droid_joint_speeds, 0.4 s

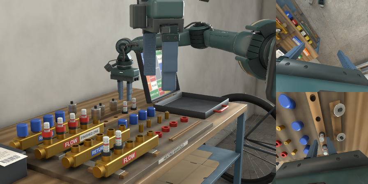R joints 107 76 -120 58 -79 81 -66, 411 -647 98, 0 0 -100, 71 -70 0, 29. L joints 134 33 -119 74 -55 98 -146, 504 230 362, 0 0 -100, 0 100 0, 110. Torso joints 421. Base. Camera 660 817 480, -20 -95 -24, -98 20 0

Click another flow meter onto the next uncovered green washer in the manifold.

[-0.30, -0.07, -0.02, -0.09, 0.16, -0.27, -0.05, 0.78, 0.00, 0.00, 0.00, 0.00, 0.00, 0.00, 0.00, 0.00, 0.000, 0.000, 0.000, 0.000]
